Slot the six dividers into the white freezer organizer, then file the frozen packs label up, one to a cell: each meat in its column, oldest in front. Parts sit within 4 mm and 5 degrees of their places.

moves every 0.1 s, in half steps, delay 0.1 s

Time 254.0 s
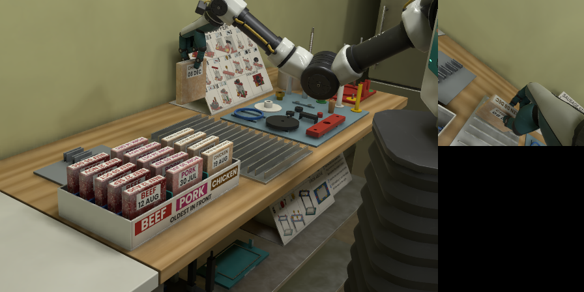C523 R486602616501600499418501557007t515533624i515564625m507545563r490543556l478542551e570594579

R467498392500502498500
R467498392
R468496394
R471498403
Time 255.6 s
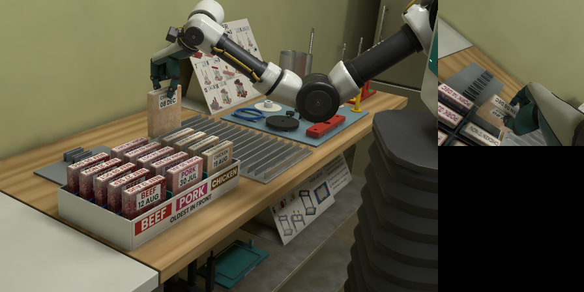C523 R472616578501600500417500556007t515533624i515564625m507545563r490543556l478542551e563600545

R502600498
R502584498
R504562497
R504536497
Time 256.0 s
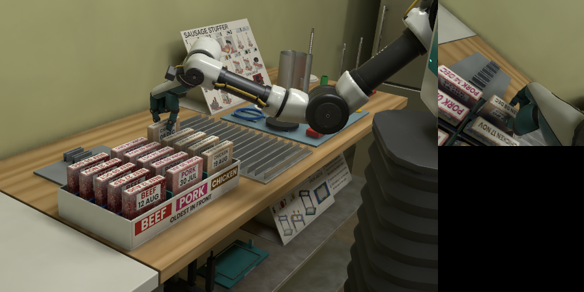C523 R472634579501600500417500556007t514533624i515564625m507545563r490543556l478542551e567604545

R502520498
hold
R501502496
hold
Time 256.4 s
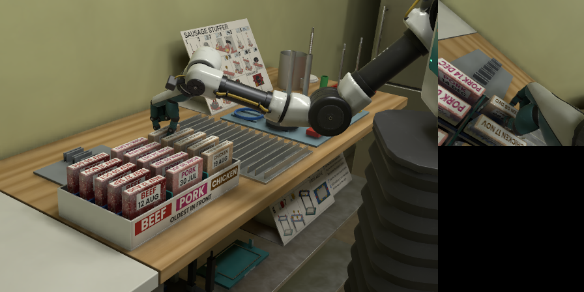C523 R472638579500600500417500556007t514533624i515564625m507545563r490543556l478542551e568605545

hold
R501504496t501506498i501492498
Rt501500500i500499500
R502504498t500498500i500502500
R500500498t500496500i500505500
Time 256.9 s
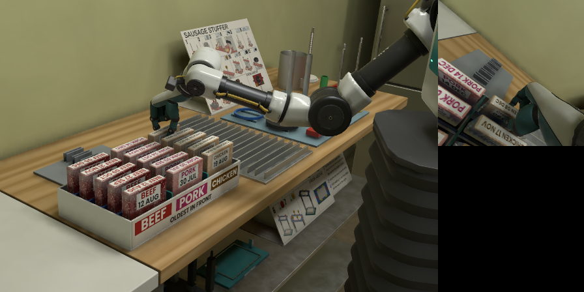C523 R472638579500600500417500556009t513531624i515565626m507545563r490543556l478542551e568605545

R500486500t500492500i500507500m500500502r500499502l500499501
R500466500t501492500i500505500m500499505r501497503l501497503
R500438498t502494500i500502500m500500506r500498506l501498505
R502414498t501499500i500499500m500500506r500499504
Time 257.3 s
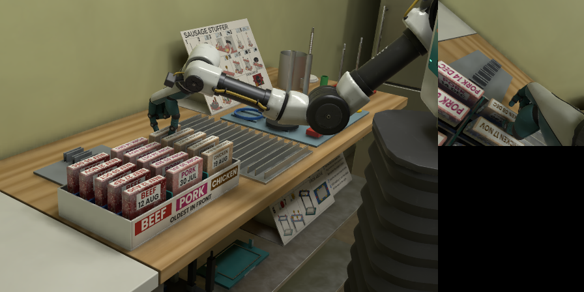C523 R471632579500600500417500556020t514523624i515571625m507544567r490540559l479539554e567604545

R508414501i500499500m500500505l500500502
R521426505t500501500m500499504r500501504l500501503
R544438511m499499503
R567446518
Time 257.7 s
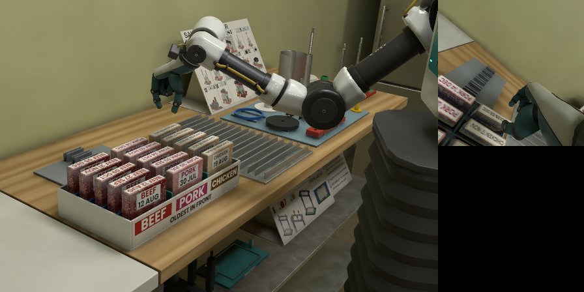C523 R474618580500600500417500556019t515523624i515571626m507544573r490541563l478540557e565602546

R583450524r500500502l500500501
R589450525m500500501r500499501
R588450523l500499501
R584452522
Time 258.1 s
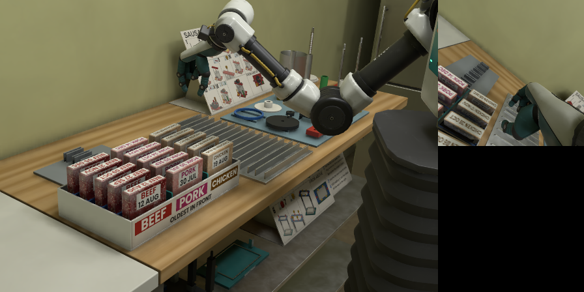C523 R493607586499600500417499556019t515523624i515571626m506543574r490541566l478540559e573608553

R574456519
R563464517
R544474511
R527484506
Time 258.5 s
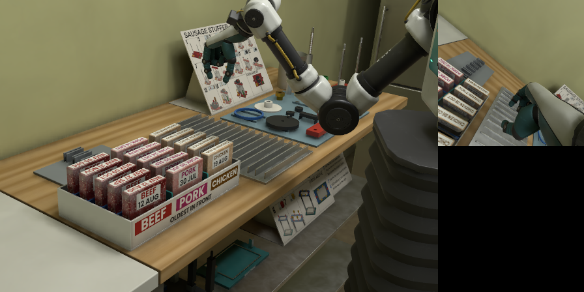C523 R506600589500600500417499556019t515523624i515571626m506543574r490540566l478539559e579610562

R514490500
hold
hold
hold
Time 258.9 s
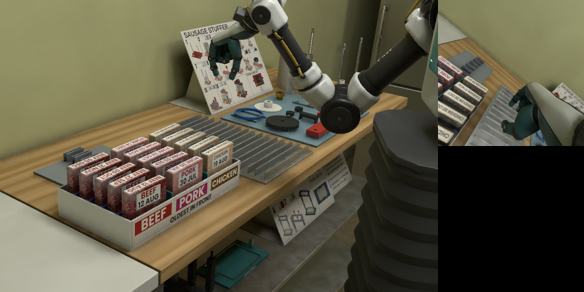C523 R508599590500600500417500556019t515523624i515571626m506543574r490540566l478539559e579610563

hold
hold
hold
hold
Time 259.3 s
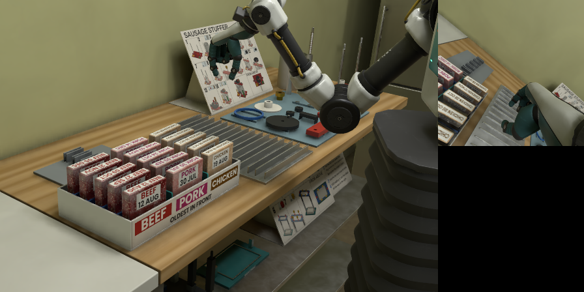C523 R508599590500600500417500556019t515523624i515571626m506543574r490540566l478539559e579610564

hold
hold
hold
hold
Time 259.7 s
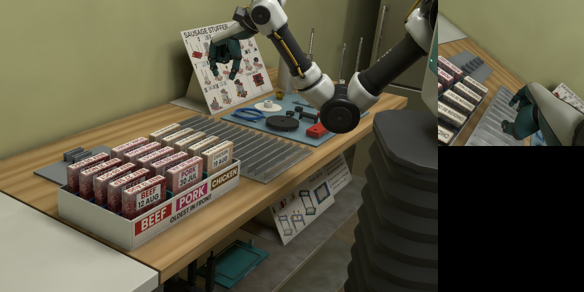C523 R508599590500600500417500556019t515523624i515571626m506543574r490540566l478539559e579610564

done
